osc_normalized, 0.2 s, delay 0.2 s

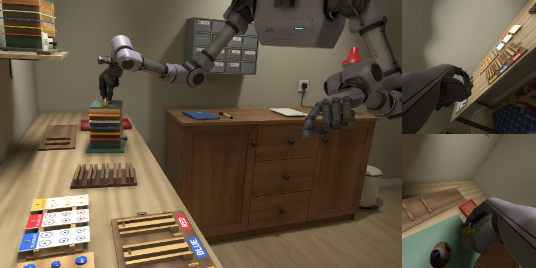R 501 -533 193, 1 0 -100, -6 -100 0, 25, tips 14 26 124, 22 64 125, 5 66 126, -12 41 56, -28 39 51. L 472 387 221, 43 30 -85, -90 25 -36, 0, tips 32 -78 94, 26 -110 121, 5 -40 64, -11 -38 59, -27 -36 54. Base. Camera 1123 659 396, -68 -69 -26, -72 69 5

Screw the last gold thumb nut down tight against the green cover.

[0.002, 0.004, 0.001, 0.000, 0.000, 0.000, 0.37, 0.000, -0.018, 0.000, 0.000, 0.010, 0.000, 0.000, 0.014, -0.001, 0.000, 0.000, 0.000, 0.000, 0.000, 0.000, 0.000, 0.000, 0.000, 0.000, 0.000, 0.000, 1.00, 0.000, 0.000, 0.000, 0.000, 0.000, 0.000, 0.000, 0.000, 0.000, 0.000, 0.000, 0.000, 0.000, 0.000, 0.000, 0.000, 0.000, 0.000]
